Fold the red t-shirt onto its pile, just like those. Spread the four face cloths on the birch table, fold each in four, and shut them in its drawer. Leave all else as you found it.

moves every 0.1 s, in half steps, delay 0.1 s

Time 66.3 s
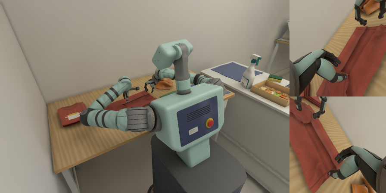C533 R503668521500600500417500556033t513516604i518562605m504562605e593646516 L462666494500600500528500404034t512484605i518437605m503437605e422642416

R512496489500478500500 L515496532500524500500
R511496491500476500500 L517496533500524500500
R511496491500476500500 L520496535502526501500e522518527
R511496491500476500500 L520496538503528500500
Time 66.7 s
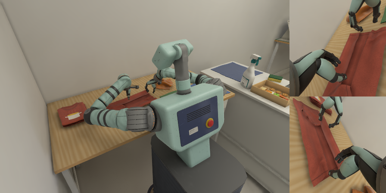C533 R505668519500600500408500540033t513516604i518562605m504562605e596646516 L465666502500600499509500400034t512484605i518437605m503437605e425644420

R508496491500476500500 L521498540501528498500
R508498491499476502500 L526500541500528500500
R508498491500476500500 L529500543500528500500
R505496491500478500500 L530500545502528501500
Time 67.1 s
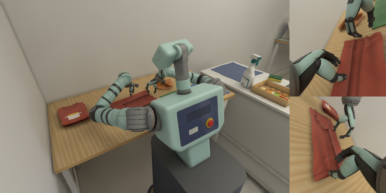C533 R507668517500600500402500522033t513516604i518562605m504562605e599647515 L470666511500600499486499401034t512484605i518437605m503437605e430646427

R505496491500478500500 L530502545503528500500
R505498491500476500500 L530502545501526498500
R505498491500474500500 L532502543500524500500
R504500493498472499500 L530502542502522501500
